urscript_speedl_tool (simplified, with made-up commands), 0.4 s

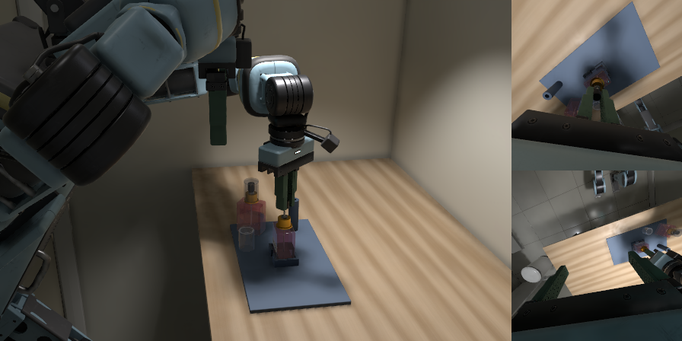R -50 223 729, 0 100 0, -5 0 100, 110. L 58 447 946, 0 100 1, -65 0 -76, 14. Camera 1379, 0 38 93, 100 0 0

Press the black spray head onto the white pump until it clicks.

right: speedl(in_tool([0.000, 0.000, 0.000, 0.00, 0.00, 0.00]), a=5)
right: rq_move(0)
left: speedl(in_tool([0.001, 0.004, 0.006, 0.00, 0.00, 0.03]), a=5)
left: rq_move(254)
